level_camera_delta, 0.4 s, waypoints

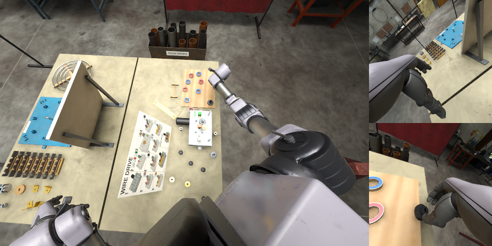R 253 790 611, -10 99 1, 55 5 83, 33, tips 15 23 124, 23 71 125, 5 71 125, -11 41 66, -27 38 60. L -441 554 -147, 0 100 0, 99 0 -17, 96, tips 15 12 123, 26 -105 124, 5 -106 125, -16 -106 122, -40 -102 103. Base. Camera 842, 0 95 32, 100 0 0

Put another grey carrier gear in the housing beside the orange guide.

R504508500502500534500t500500500i500500500r500500499l500500500 L500500500500500500500 B500500500
